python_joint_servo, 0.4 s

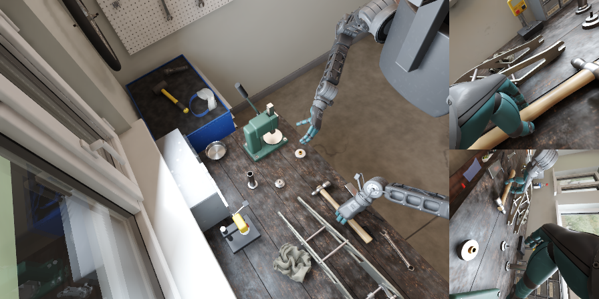R joints -26 49 -30 130 -11 -23 -22, 364 -153 166, 76 -11 -64, 21 98 7, 96, tips 15 -12 123, 21 106 124, 4 106 125, -13 107 122. L joints -2 48 -53 110 -14 -59 85, 351 232 15, 0 0 -100, -98 -22 0, 23, tips 15 -23 125, 21 -61 126, 4 -62 125, -13 -62 122. Torso joints 663. Base. Camera 739 490 1243, 0 -55 -83, -93 30 -20
right.servo_j([-0.446, 0.853, -0.521, 2.267, -0.191, -0.395, -0.382])
right.gripper.move(0.096)
right.move_thumb(0.015, -0.012, 0.123)
right.move_index(0.021, 0.106, 0.124)
right.move_middle(0.004, 0.106, 0.125)
right.move_ring(-0.013, 0.107, 0.122)
left.servo_j([-0.043, 0.844, -0.933, 1.922, -0.247, -1.037, 1.483])
left.gripper.move(0.023)
left.move_thumb(0.015, -0.023, 0.125)
left.move_index(0.021, -0.061, 0.126)
left.move_middle(0.004, -0.062, 0.125)
left.move_ring(-0.013, -0.062, 0.122)
torso.move(0.663)
base.move(0.000, 0.000, 0.000)

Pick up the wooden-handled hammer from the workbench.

left.servo_j([-0.047, 0.857, -0.927, 1.935, -0.233, -1.026, 1.487])
left.gripper.move(0.006)
left.move_thumb(0.019, -0.059, 0.112)
left.move_index(0.020, -0.042, 0.118)
left.move_middle(0.004, -0.053, 0.121)
left.move_ring(-0.012, -0.058, 0.121)
